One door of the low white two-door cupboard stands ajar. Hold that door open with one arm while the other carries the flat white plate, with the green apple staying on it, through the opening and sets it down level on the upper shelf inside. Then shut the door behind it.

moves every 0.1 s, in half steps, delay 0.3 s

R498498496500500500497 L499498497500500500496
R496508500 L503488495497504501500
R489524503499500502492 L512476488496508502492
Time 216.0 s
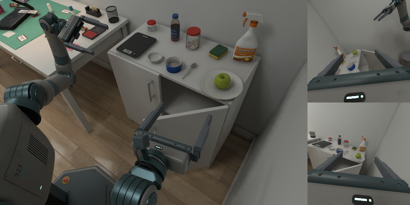C551 R512615334544522587590490457128e480680247 L429625443591516462459533415128e353697462

R480552509 L526454481490516505500
R472580516497498505491 L543432472483526508492
R464604520495498504500 L558420467475530510500
R459620524494498506491e446592500 L569416465468532511492
R454630526494496506500e436600501 L576424464463528510500
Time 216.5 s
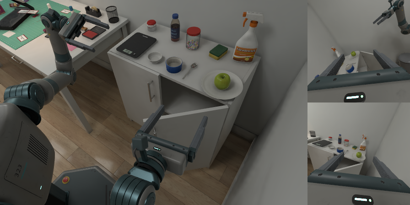C551 R510620335544522587590491457108e479683247 L432621441589516457454529416109e353694464

R454634526493496507491e431600502 L579434466459526510493
R453636527493496507500 L582446470455520508500
R453636527493498507491 L582456473453516504492
R453636527493498507500 L586466475451512503500
R453636527493498507491 L589474477451508503493
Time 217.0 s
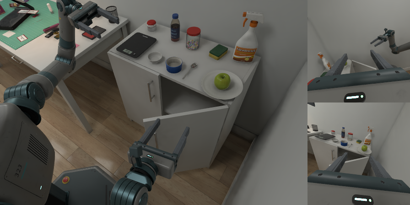C551 R502644340541527587591493459090e469700246 L446607435577510437436507424094e357677473

R453636527494496506500 L591484481449506504500
R453636527494496506491 L592492484449502504493
R454636526493496507500 L591500485450498502500
R454636526495498509492 L589508484450496502493
R454636526495498509500 L587518485450494502500
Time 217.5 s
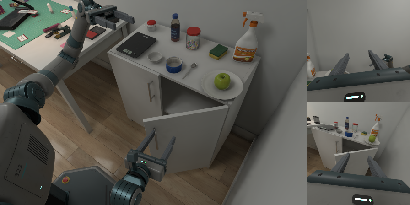C551 R494671346538533586592495461063e453718245 L463601431571491430430481431072e362673474

R451636526493498507492 L587526485450494502493
R454632526494498506500 L584532486450492502500
R455626524494498506497 L584538486450490505496
R461608521494498506500 L572540485456490503500
R469584516 L558536489463490503500
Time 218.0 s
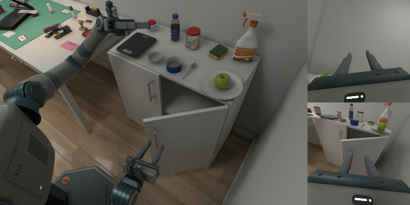C551 R485698352535539585593498463047e433731242 L481604429573469439432458440058e369681471

R479554511 L540526492475494503500
R488528504 L522514495485496502500
hold
hold
R498500499
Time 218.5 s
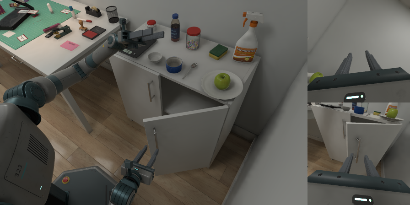C551 R479716355533542584593500463044e419737241 L494611427577456453436442450054e374690466

hold
hold
hold
hold
R499496497 L496496495
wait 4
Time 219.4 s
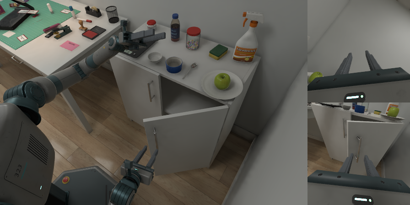C551 R478717356533542584593500463044e418737240 L495612427577456454437440451054e374690466

R503504511500500500494 L509506496493498500496
R509512527500500500484 L523520493485496502488
R520524552 L541540490474492505500
R528532569 L555558487465488507492
R531534573 L560572485460486508500
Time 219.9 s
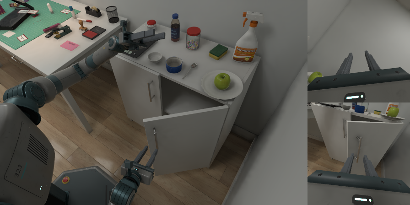C551 R479717356533542584593500463028e418737241 L495612426578455455437440451042e374690466

R525532567 L562582484456482511491
R518524551 L557588483457480513500
R511516535500500500472 L553592483458478514491
R507508519 L549594485461476518500
L546594486463476522500
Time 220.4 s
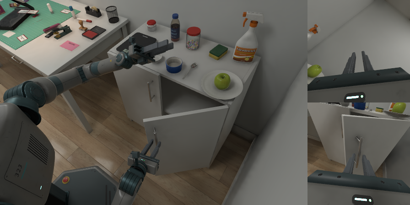C551 R484723369533542584593500464028e420737250 L506625424583450474444426463025e376693464

L544588485465476526500
R504500498 L543584487468476530500
R509500482 L541580483470476531500
R515500460500502500500 L540574480472476534500
R529500426500506500500 L540568477474476535500
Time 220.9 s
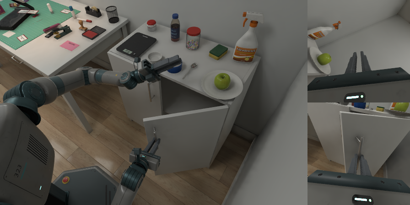C551 R484725372533542584593500463012e420737254 L516642422591458500459412477016e383694462

R545502396500510500500 L536562475474478538500
R560502375500512500500 L535558474476478539500
R574502367500514500500 L533554473476480539500
R587502366498516499500 L529552471478480540500
R594502372498516499500 L527548472479482541500
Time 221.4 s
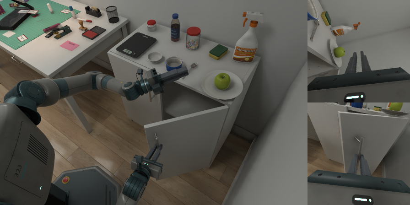C551 R488725362534542584593500463012e421737247 L524656418596480521482402490016e396698456

R603502378497516501500 L520544470480484544500
R610502385499516502500 L517540468482484545500
R615502392499516502500 L509536466482486545500
R615502404499516502500 L508534467486488543500
R597502426 L518542483490492531500
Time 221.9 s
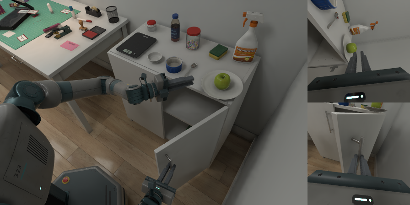C551 R503725337540542582590500456012e424732226 L529666413594511534510401504016e413699446

R575502447499508502500 L529552499
R545502469 L535554512498496508500
L531546514
R510502495 L520530510
hold
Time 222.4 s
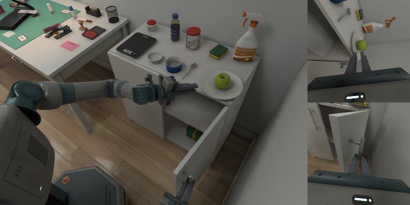C551 R522725321545542579587500451012e430725217 L533674409586533538531406513016e426697437

hold
hold
hold
hold
hold
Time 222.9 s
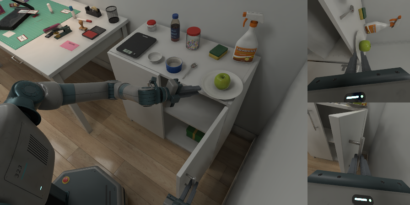C551 R524725320545542579587500450012e431724216 L537680411586534538531406514016e426699436

hold
L501500503
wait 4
L507508504
L515520509
L528530515
L536532517
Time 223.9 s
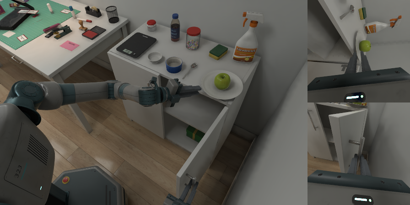C551 R524725320545542579587500450012e432724216 L537680411586534538531406514016e425699436

L540526520
L536516517
L531506514
L523500509
L515498507
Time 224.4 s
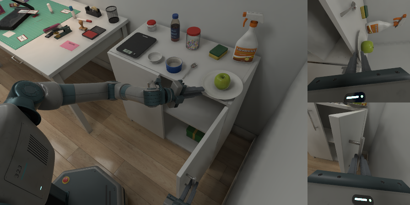C551 R524725320545542579587500450012e432724216 L542685414586534538531406514016e425699436

hold
hold
hold
L498498499500500500484
hold
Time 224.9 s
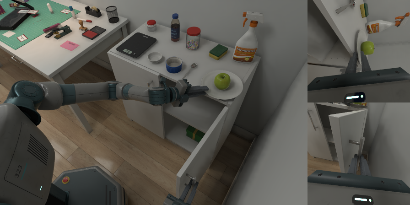C551 R524725320545542579587500450012e432724216 L547686416586534538531406514016e427699435

hold
hold
L498494499
L493496493
L487496487
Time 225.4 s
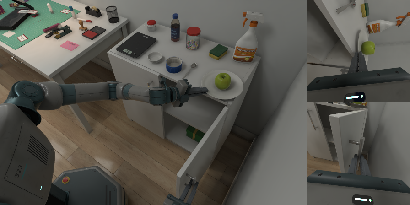C551 R524725320545542579587500450012e431724216 L547686416585535538532406514003e427699435

L480498476
L476498471
L477498469
L481498474
L487496483
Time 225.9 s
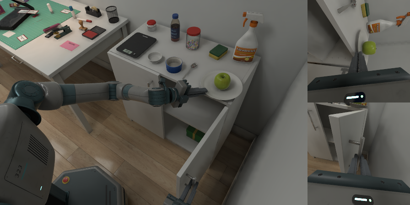C551 R524725320545542579587500450012e431724216 L546686414585535538532406514003e427699434

L492496490501502498513
hold
hold
hold
L500500500
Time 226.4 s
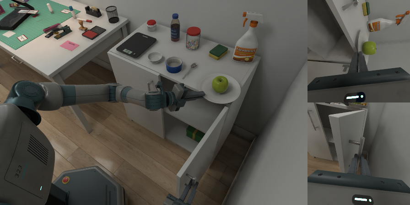C551 R524725320545542579587500450012e431724216 L542686410586535538532406514016e427701433

L509504505
L516508508
L523510512
L526508511
L518506509
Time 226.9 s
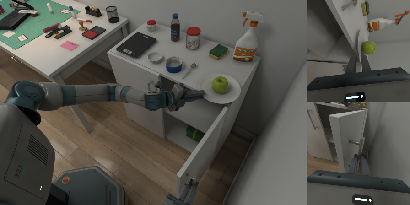C551 R524725320545542579587500450012e431724216 L542687410586535538532406514016e426701433

hold
hold
hold
L499498502500500500484
hold
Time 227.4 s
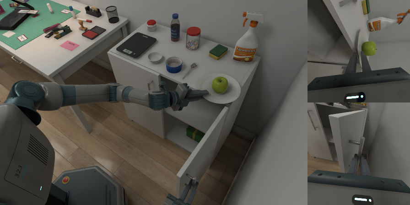C551 R524725320545542579587500450012e431724216 L547688412586535538532406514016e427700433

hold
R499502502500502500500
hold
L500484500500500496500
L500474500501500494500
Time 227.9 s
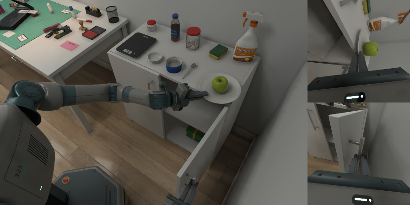C551 R524725320545542579587500450012e431724216 L547689412586536538533407514004e427700433

L498466499
L498464499504500493500
L498472499
L498480499504500493500
hold
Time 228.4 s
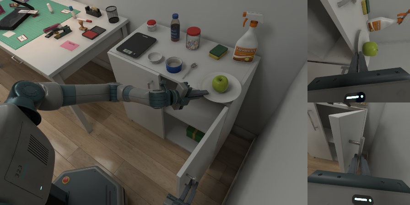C551 R524725320546542578586500450012e431724216 L547687412586535538532406514004e428699433

L498492499501500494500
hold
hold
L486494492
L471494482
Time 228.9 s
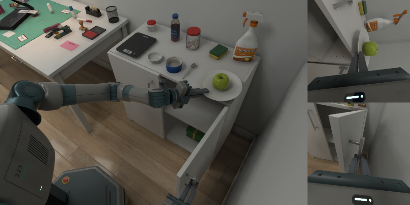C551 R524725320546542578586500450012e431724216 L547684412586533538531406513004e428699433

L448492466
L428494453e486516496
L408492437
L392492427
L380492420
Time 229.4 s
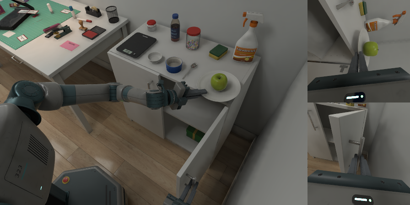C551 R524725320546542578586500450012e431724216 L543684410586533538530406513004e427700433

L375498417
L375512421
L380538431
L399572455
L420604477e414556506
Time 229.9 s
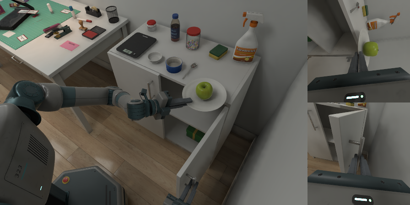C551 R524725320546542578586500450012e431724216 L524683396586533538530406513004e425705430

L443626501e398548525
L462638517e393536533
L480640532501498498500
L493640542
L509636555501496498500
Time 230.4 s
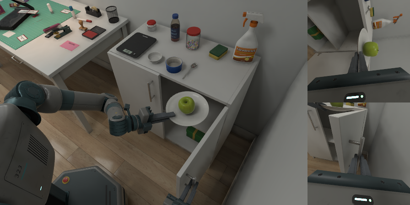C551 R524725320546542578586500450012e431724216 L505697387587532538530405513004e412716428

L521630565501494498500
L537620577501492498500
L549610584501492498500e483494516
L561598591501490498500
L568590596501490498500
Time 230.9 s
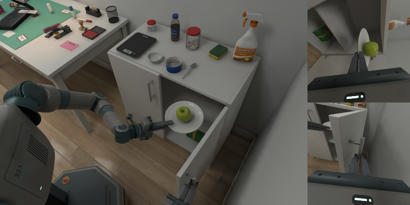C551 R524725320546542578586500450012e431724216 L505725396586533540530405514004e395720434

L573584599501488498500
L578580599501488498500
L578580599501488498500
L579578600499490497500
L576576598499490497500
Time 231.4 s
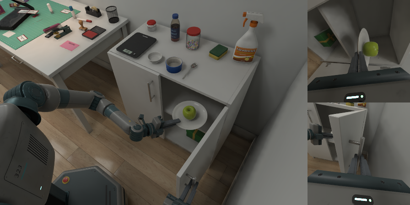C551 R524725320546542578586500449012e431724216 L516746413583533545530406516004e394719436

L574574594501490498500
L566566585501492498500
L555560571500494500500
L541544556
L530532539500496500500
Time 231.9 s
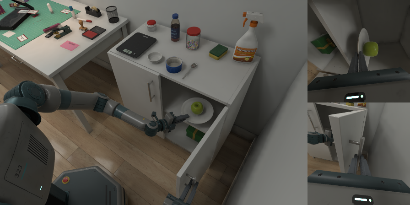C551 R524725320546542578586500449012e431724216 L530761430580534549529406518004e402719431

L519514523
L510504511
hold
hold
hold
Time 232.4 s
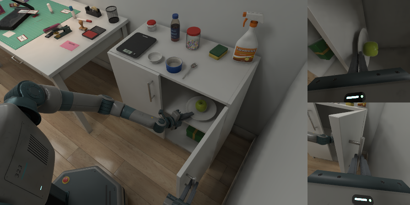C551 R524725320546542578586500449012e431724216 L539773443578536552530407520004e410718427

hold
hold
hold
L500492500
hold
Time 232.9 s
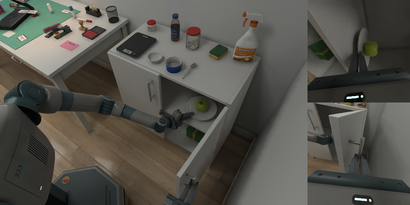C551 R524725320546542578586500449012e431724216 L540774443577536552530407520004e410718426

hold
L498494499
L498498499
L498504499
L498508499
L498508499
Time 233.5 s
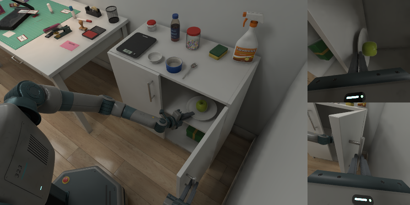C551 R524725320546542578586500449012e431724216 L540773443577536552530407520004e410718426

L498508499
L500508500
R498498499 L498496499
hold
hold
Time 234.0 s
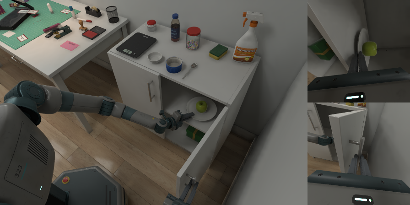C551 R524725320546542578586500449012e431724216 L540775443577536552530407520004e411719425

hold
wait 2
L501492503500500500510
L501488503
L495490497
L486496492
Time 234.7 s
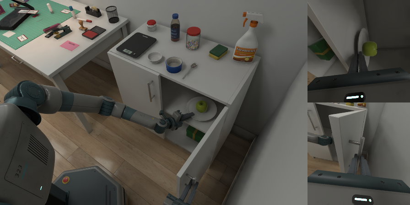C551 R524725320546542578586500449012e431724216 L540775443577536552530407520004e411719425

L474496484
L462496477
L452496468
L445496464
L446496462
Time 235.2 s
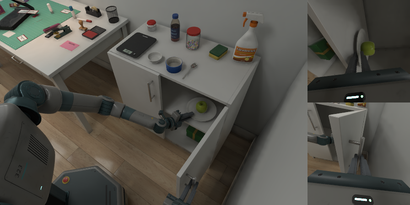C551 R524725320546542578586500449012e431724216 L538774442577536552530407520014e409719426

L452498468
L466498479
hold
hold
L497498498
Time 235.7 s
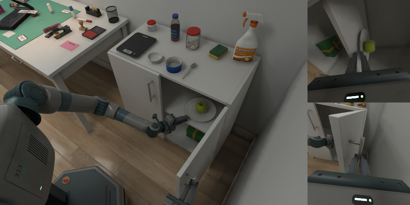C551 R524725320546542578586500449012e431724216 L529774436577536552530407520014e401722428

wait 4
L499500497
hold
hold
hold
L485494491500500500505
L468492483500500500518
L436492475
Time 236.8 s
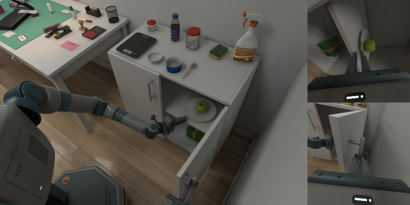C551 R524725320546542578586500449012e431724216 L527774435577536552530407520014e399723428

R497498501500500500500 L404498469499500502511e429508527
R485498509 L387490482e415500539
R469496521500498500500 L372498495501500498509
R442496542500494500500 L365508509
R420496561500492500500 L362512519501500498509
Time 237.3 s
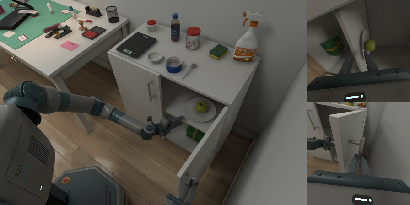C551 R524725320546542578586500449012e431724216 L520773431577536552530407520042e393724430

R405496583500488500500 L362514523
R399496596500488500500 L362516526501500498509e397474545
R400496606501486498500 L362516526e401470543
R406496611501488498500 L364518527501500498508e405466540
R412496617501488498500 L368516525e411464535
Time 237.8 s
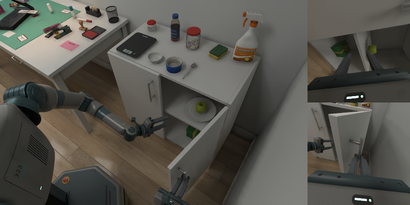C551 R514725327544542579587500451012e427728220 L494774432578536552530407520060e373722438

R419496621500488500500 L378514524501500498503e420466528
R427496627500488500500 L401512517e437470522
R435496629500488500500 L427508512
R443496632501486498500 L456504506
R451496634501486498500
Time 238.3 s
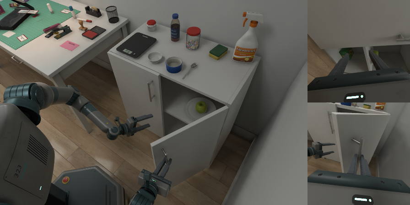C551 R496725349539542582590500457012e422735235 L468778437578535552529406519080e354715446

R459496637501488498500
R468496637500488500500
R478496639500488500500
R486496639500488500500
R496496641501488498500
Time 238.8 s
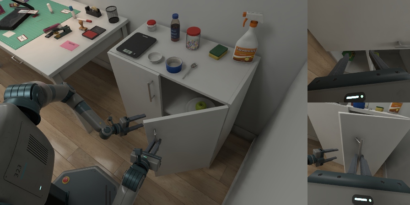C551 R486725372533542584593500463012e421737256 L459779439578534552529406519080e348712448

R504496639501488498500
R513496639501488498500
R521496635500488500500e570436589
R530496631500488500500e581426582
R534496621500490500500e594414569
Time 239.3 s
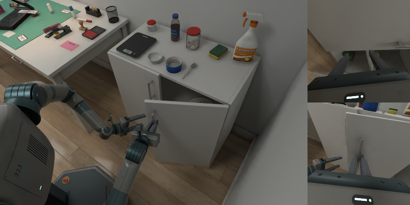C551 R482725402527542587596500471012e426732278 L459779439578534552529406519080e348712448

R536496602500492500500e580418561
R533496581500494500500e562428552
R529496560500494500500e553438540
R522496544e549444527
R519496530e540454520
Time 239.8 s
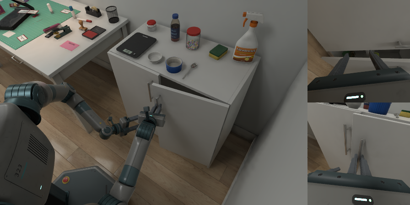C551 R488725428520542588597500477012e440719294 L459779439578535552529406519080e348712448

R515496521500496500500
R511496516
R509496512
R506496506
hold
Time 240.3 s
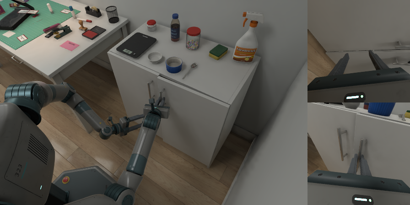C551 R492725438518542589598500480012e448709301 L459779439578534552529406519080e348712448

hold
hold
R500496496500498500532
hold
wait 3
R499498497
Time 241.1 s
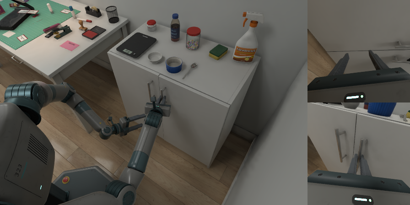C551 R493725440517542589598500481012e449706302 L459779439578534552529406519080e348712448

R498498496
R496492484
R491482464500500500511
R485466432
R480454406500500500518
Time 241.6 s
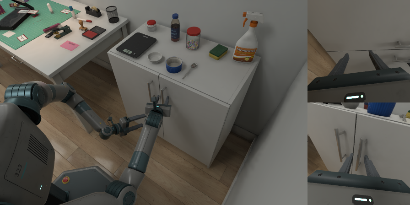C551 R493725440517542589598500481044e450706302 L459779439578534552529406519080e348712448

R476446389
R475444384503500499507
R479452400
R483462424
R489476453500500500500
